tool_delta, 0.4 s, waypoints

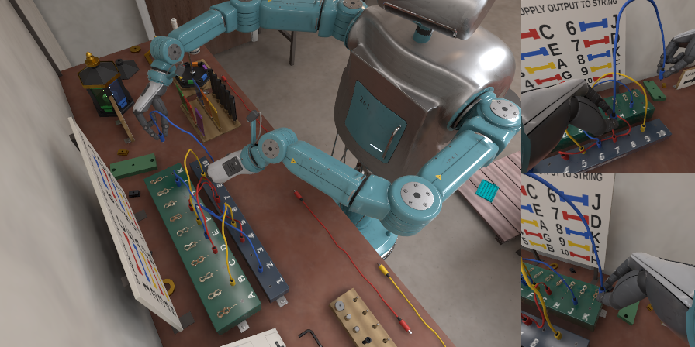R -290 692 599, 26 83 -49, -88 0 -47, 2, tips 15 34 125, 16 57 126, 7 44 65. L -124 703 481, -30 84 46, 83 -1 56, 1, tips 14 -36 124, 16 -58 125, 7 -45 63. Base. Camera 890, -1 83 56, 100 2 0

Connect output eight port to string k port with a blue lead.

R486510576499512500498t500506498i500494498m500500500 L487488593500513501499t502487496i502512496m500500500 B500500500
